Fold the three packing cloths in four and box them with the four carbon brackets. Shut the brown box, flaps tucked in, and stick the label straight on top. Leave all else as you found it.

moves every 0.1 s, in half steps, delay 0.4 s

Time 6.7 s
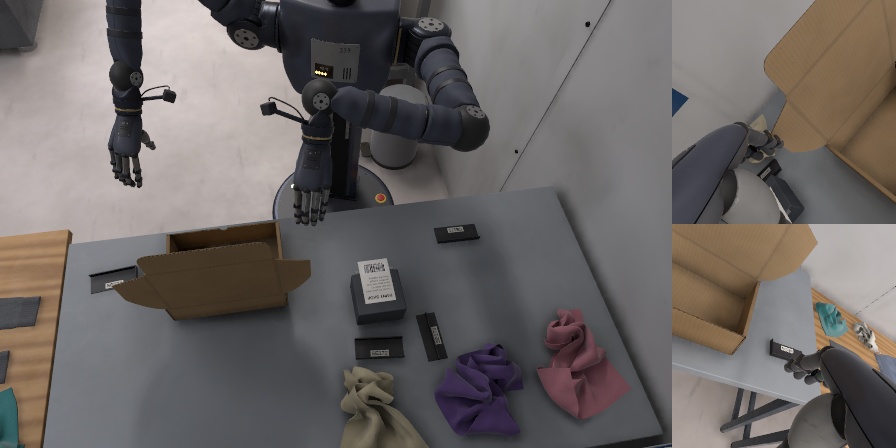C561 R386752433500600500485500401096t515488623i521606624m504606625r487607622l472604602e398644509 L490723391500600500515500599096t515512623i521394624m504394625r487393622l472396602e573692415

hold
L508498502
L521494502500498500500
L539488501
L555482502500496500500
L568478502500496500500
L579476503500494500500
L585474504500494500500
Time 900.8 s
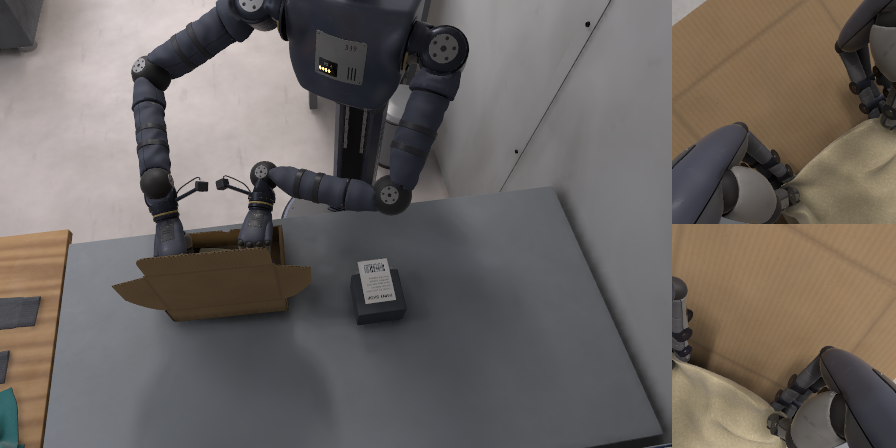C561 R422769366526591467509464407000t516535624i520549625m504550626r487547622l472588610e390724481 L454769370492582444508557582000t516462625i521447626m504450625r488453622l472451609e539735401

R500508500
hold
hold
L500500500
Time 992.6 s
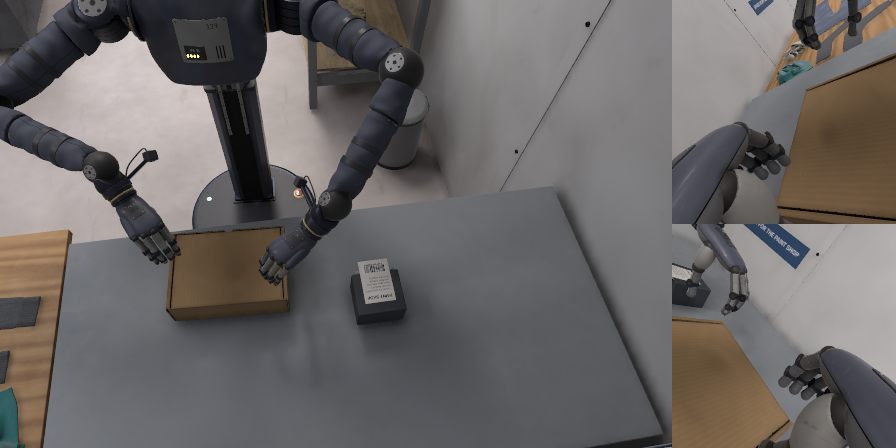C561 R409753377526593475561464429057t514511624i521582625m504583625r487583621l473586609e310710441 L474762369480597487578524558063t515499625i521421626m504422625r487422622l472419609e541679444

L544488524483472503500t500498500i501501500m500501500
L544488524482472505500t500496500i500503500m500503500
L544490524484472506500t499504501i500498501m500501501
L542492523485472504500i500499500
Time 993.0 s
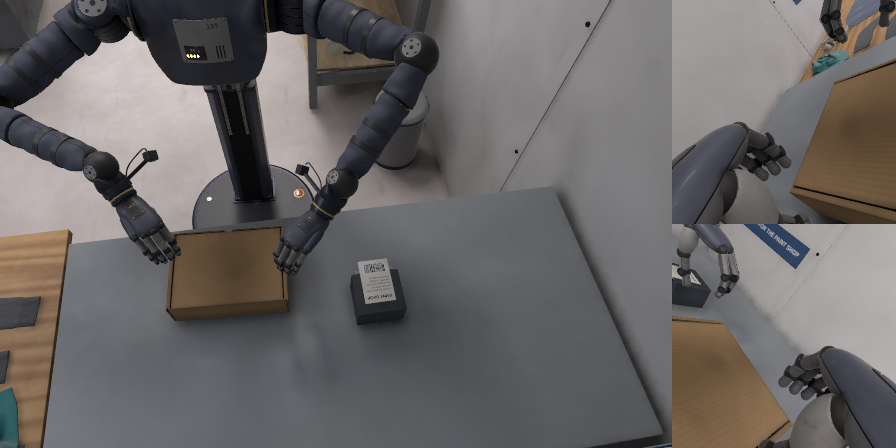C561 R409753377526593475561464429057t514511624i521582625m504583625r487583621l473586609e310710441 L481759373481594472563534570048t515487625i520424626m504424625r487424622l472422609e549678454

L542494523483472503500e526540555
Re500500500 L542498523482472505500e522544555
L548506526481472506500
L552508530477476506500
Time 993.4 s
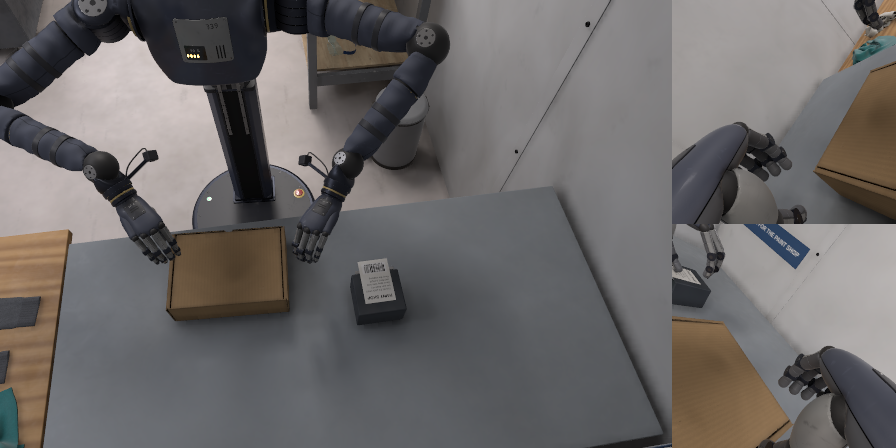C561 R409753377526593475561464429057t514511624i521582625m504583625r487583621l473586609e310710441 L490756377485590458549543576040t515480625i521427625m504425625r487424622l472422609e557682465

L555518533477478506500
L554522531475478506500
L552524530474480507500
L552526530474480507500
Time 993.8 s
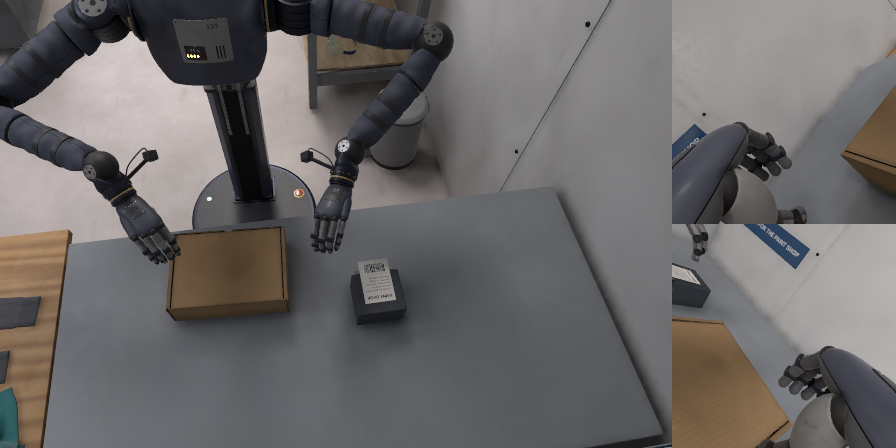C561 R409753377526593475561464429057t514511624i521582625m504583625r487583621l473586609e310710441 L501755381493582444529556578041t515481625i521425625m504425626r487424622l472422609e561690477

L549526528476478508500
L541524525476478508500
L539526521477480506500e491526478
L540532519478484505500
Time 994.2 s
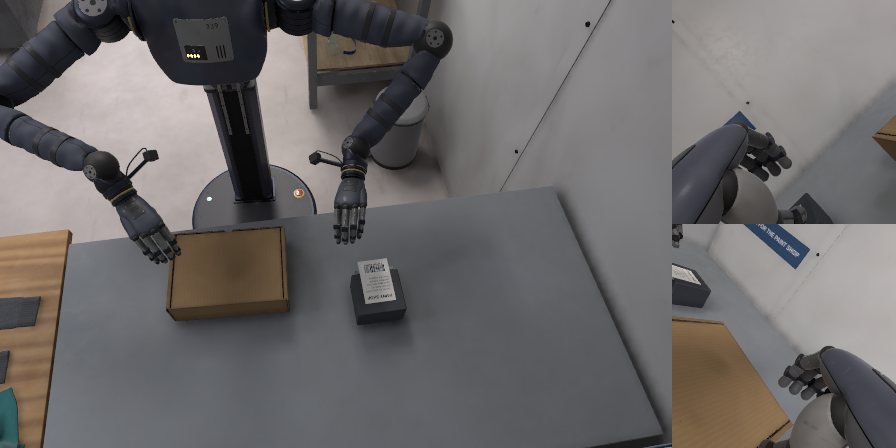C561 R409753377526593475561464429057t514511624i521582625m504583625r487583621l473586609e310710441 L512759388499570429514571570041t515481625i521425625m504425626r487424622l472422609e563696485

L537540511479488503500
L530550506481492502500
L521546502487494500500
L514536498489496499500
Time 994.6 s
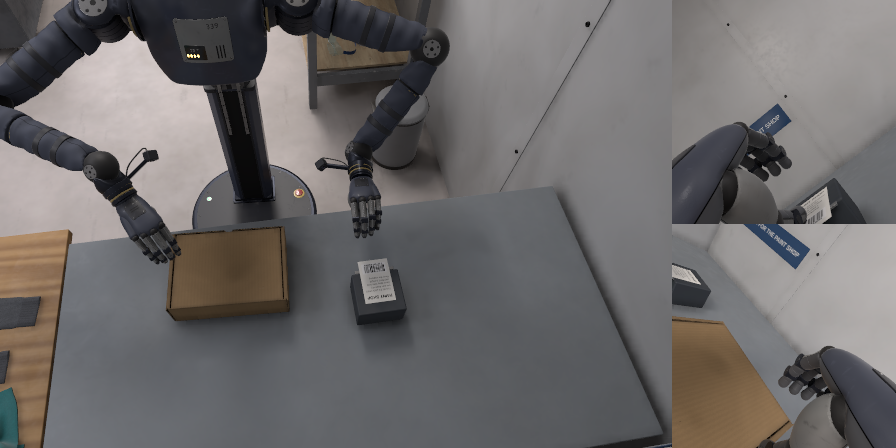C561 R410753377525593475561464429057t514511624i521582625m504583625r487583621l473586609e310710441 L522763393507557418499582557041t515481625i521425625m504425626r487424622l472422609e562701484

L506522496493498501500
hold
hold
hold
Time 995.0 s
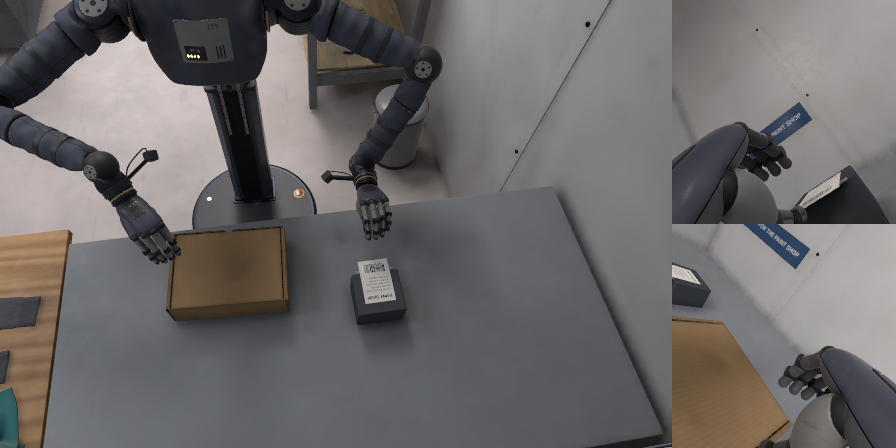C561 R410753377525593475561464429057t514511624i521582625m504583625r487583621l473586609e310710441 L529772394512545412495589545041t515481625i521425625m504425626r487424622l472422609e559709478

hold
L500502496
L500504491
L500508487
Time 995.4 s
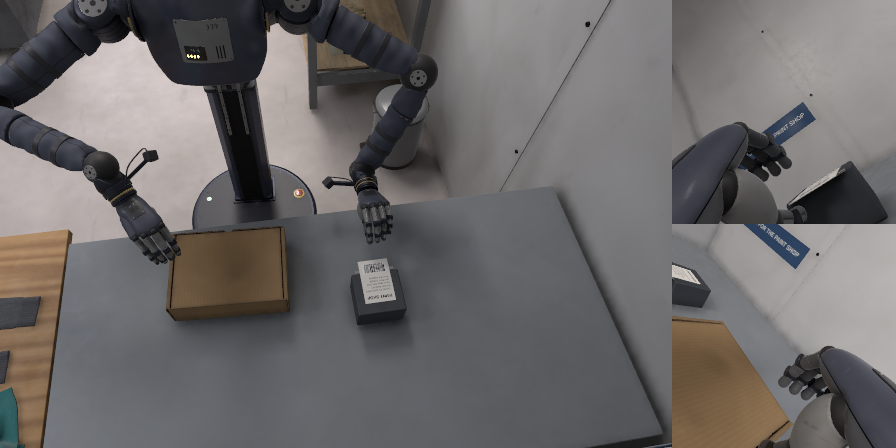C561 R409753377525593475561464429057t514511624i521582625m504583625r487583621l473586609e310710441 L530775394512542410494591542041t515481625i521425625m504425626r487424622l472422609e557712476

L499510484
L502512479
L502512477
L502512474500498500500
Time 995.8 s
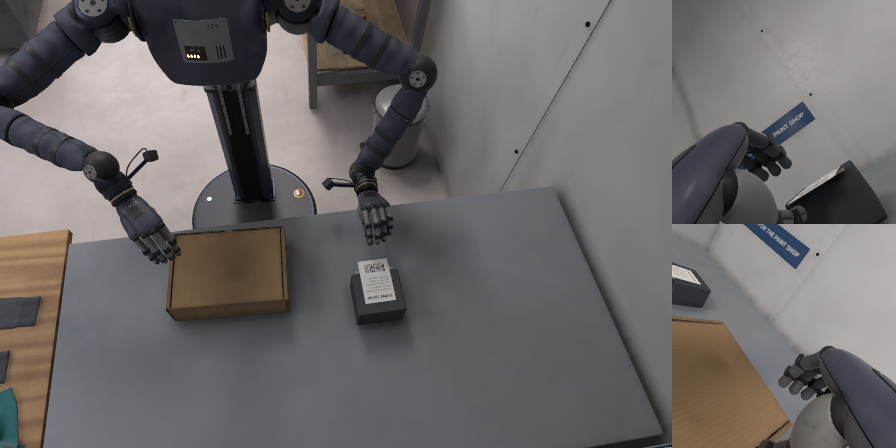C561 R409753377525593475561464429057t514511624i521582625m504583625r487583621l473586609e310710441 L530776393513542410494591542041t515481625i521425625m504425626r487424622l472422609e557713476

L502510472e486508478
L502506472e488504479
L502502472
L503502475500500500500
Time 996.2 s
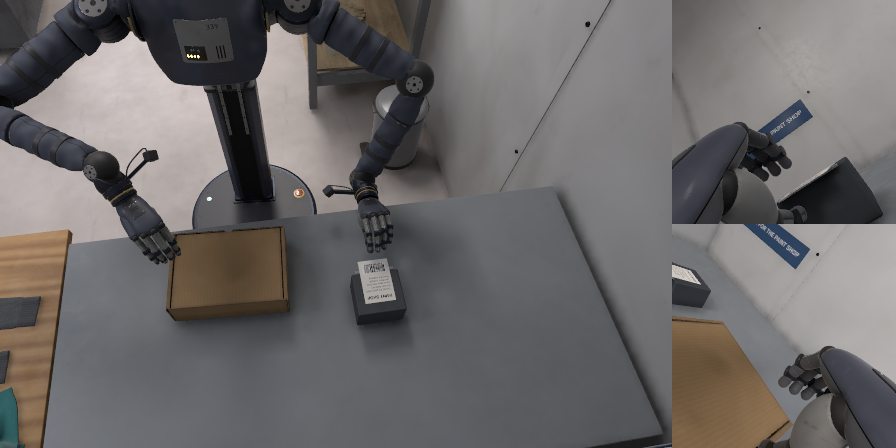C561 R409753377525593475561464429057t514511624i521582625m504583625r487583621l473586609e310710441 L530778389512542410494591542041t515481625i521425625m504425626r487424622l472422609e555715473

L504500478
L502500483
R500500500 L499500488
L501500494
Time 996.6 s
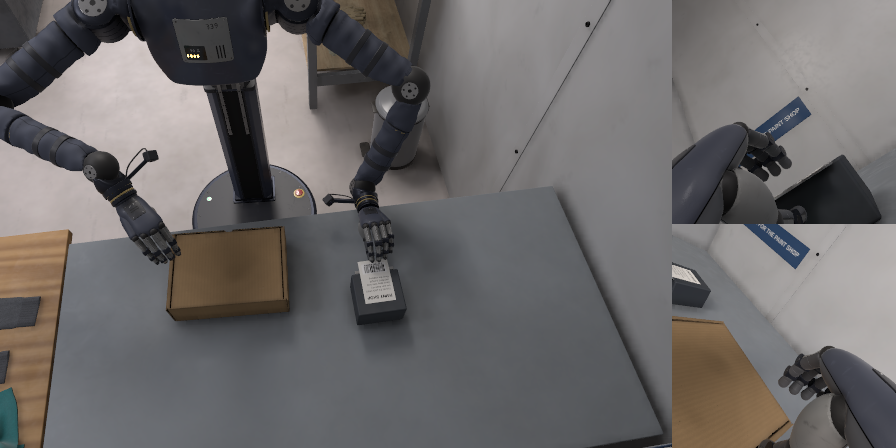C561 R409753377526593475561464429057t514511624i521582625m504583625r487583621l473586609e310710441 L531779382513542410493591542041t515481625i521425625m504425626r487424622l472422609e552716469

hold
hold
hold
Lt500494500i500505500m500506500r500505500l500504500
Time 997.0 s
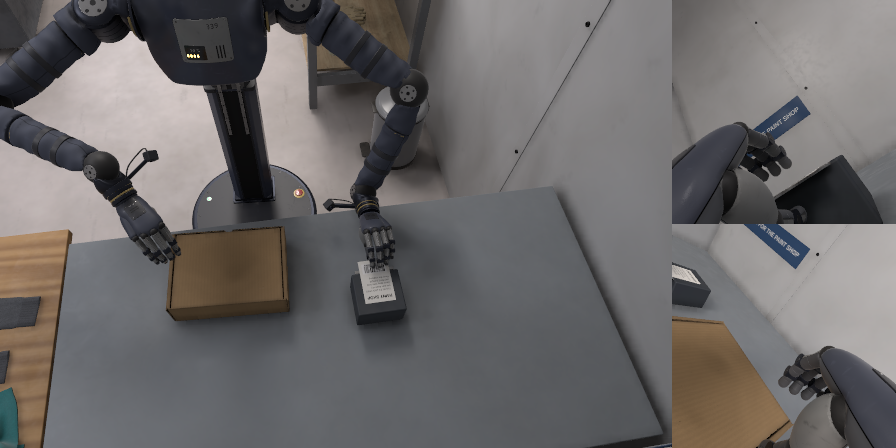C561 R409753377525593475561464429057t514511624i521582625m504583625r487583621l473586609e310710441 L531780379513542410493591542041t515481625i521425625m504425626r487424622l472422609e551717467

hold
Li500505500m500506500r500506500l500504500
Lt500495500i500505500m500506500r500506500l500504500
Lt500495500i500505500m500506500r500506500l500505500
Lt500495500i500505500m500506500r500506500l500505500
Lt500495500i500505500m500506500r500506500l500505500
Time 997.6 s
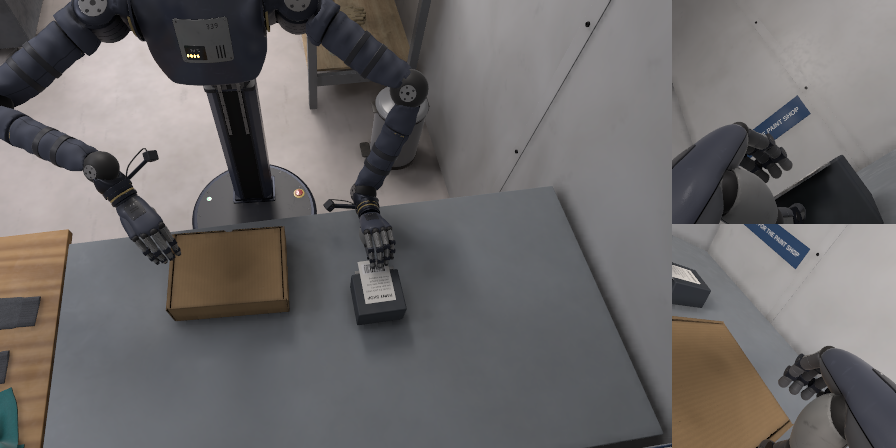C561 R409753377526593475561464429057t514511624i521582625m504583625r487583621l473586609e310710441 L531780378513542410493591542033t515477625i521429625m504429626r487428622l472425609e551717467

Lt500495500i500505500m500506500r500506500l500505500
Lt500495500i500505500m500506500r500506500l500506500
Lt500495500i500505500m500506499r500506500l500506500
Lt500495500i500506500m500506499r500506500l500506500
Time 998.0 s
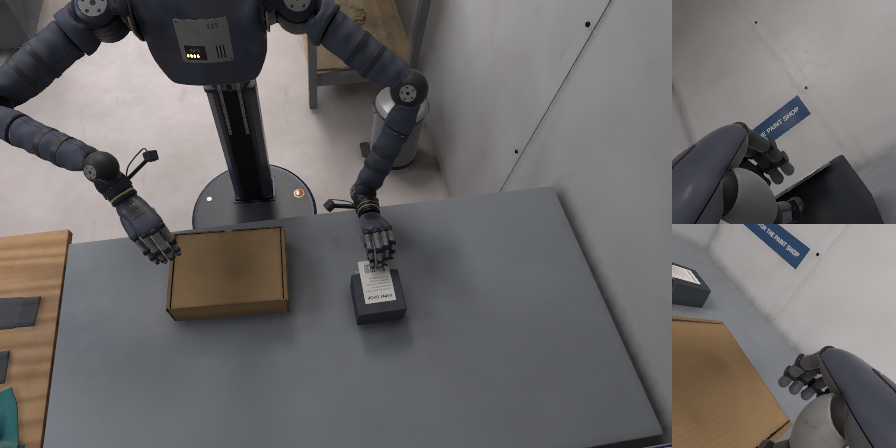C561 R409753377525593475561464429057t514511624i521582625m504583625r487583621l473586609e310710441 L531780378513542410493591542021t515471625i521435625m504436626r487435622l472430609e551717467

Lt500495500i500506500m500506500r500506500l500506500
Lt500494500i500506500m500501500r500505500l500506500
Lt500494500i500505500l501506500
Lt501488495i500506497m501505497r500505499l501507500
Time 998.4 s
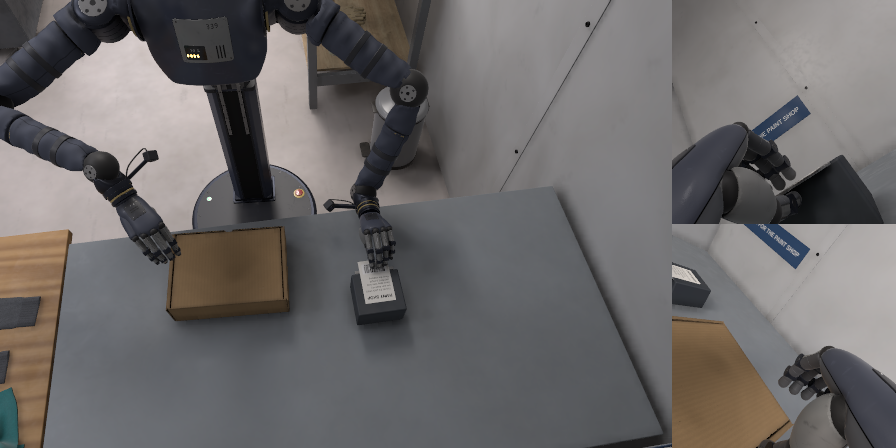C561 R409753377526593475561464429057t514511624i521582625m504583625r487583621l473586609e310710441 L531780378513542410493591542010t515466625i521440626m504443626r487441622l472436609e551717467

Lt503476489i499512494m501509496r501505498
Lt504468482i498518490m501512494r501507497
Lt504470484
Lr501507497l500501500
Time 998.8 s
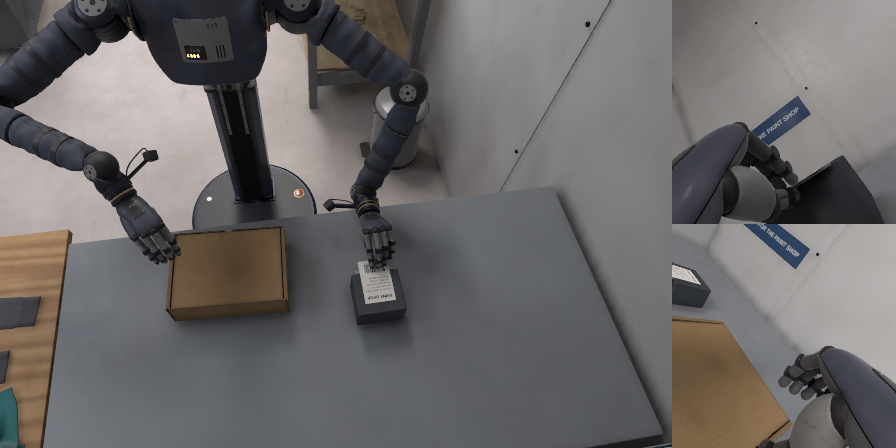C561 R409753377526593475561464429057t514511624i521582625m504583625r487583621l473586609e310710441 L531779379513542410493591541001t515461625i521446626m504445626r487448622l472445610e551717467

Li496516493m500511495
hold
hold
hold
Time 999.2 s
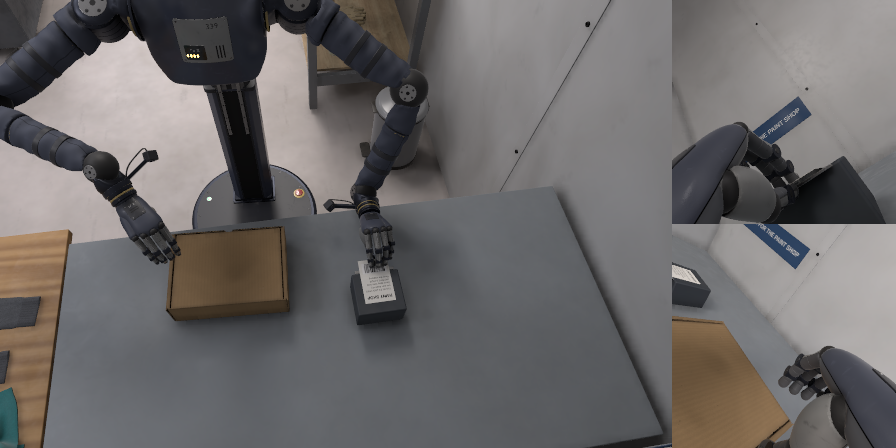C561 R409753377526593475561464429057t514511624i521582625m504583625r487583621l473586609e310710441 L531779378513541410494591541000t516458624i523448625m505447625r487449622l473450610e551717467

hold
hold
hold
hold
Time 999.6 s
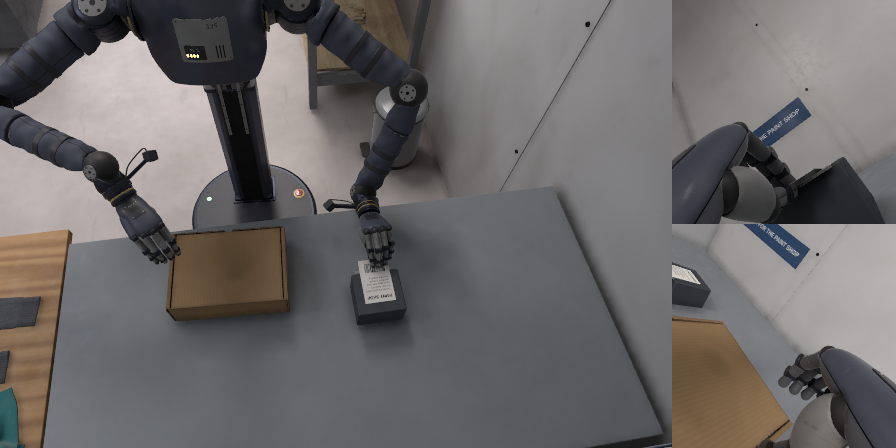C561 R409753377526593475561464429057t514511624i521582625m504583625r487583621l473586609e310710441 L531779378513541410494591541000t515458624i517448625m504447626r487449622l473450610e551717467

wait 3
L501502503
L501498503
L501494503t504471485i502516492r502508496
L501490503
L501490503
L498488504i497513493m501509495r501506497
L497488505
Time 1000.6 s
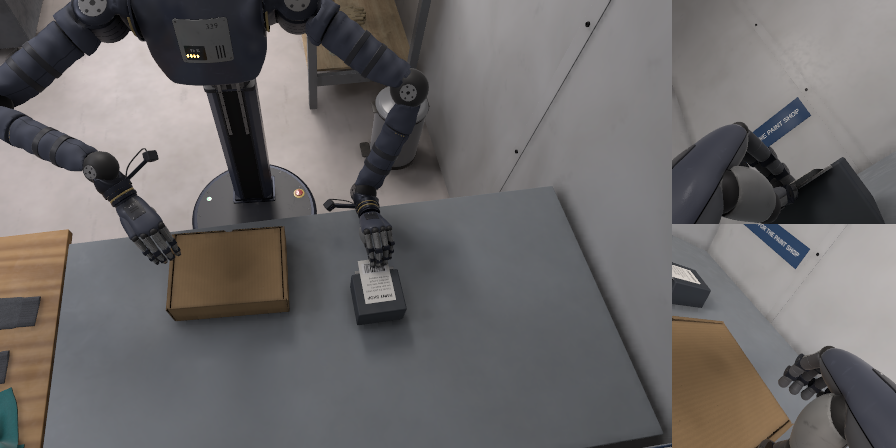C561 R409753376526593475561464429057t514511624i521582625m504583625r487583621l473586609e310710441 L531779378513542410494591541000t515458624i517448625m504448625r487449622l473450610e551716467

L497488505
L499490502i499517493m500510495r500501500
L499490502
L499490502
